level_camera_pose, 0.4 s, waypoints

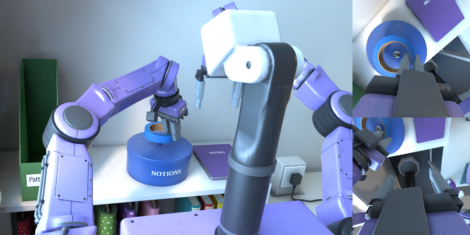R 140 342 949, 0 100 0, 96 0 28, 94. L 36 477 1020, 20 94 28, 81 0 -59, 16. Camera 617, 4 38 92, 100 -10 0
R535585487500600500596500528094 L509619505520594528581500441016

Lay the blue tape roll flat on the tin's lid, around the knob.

L509626505520594528581500441000
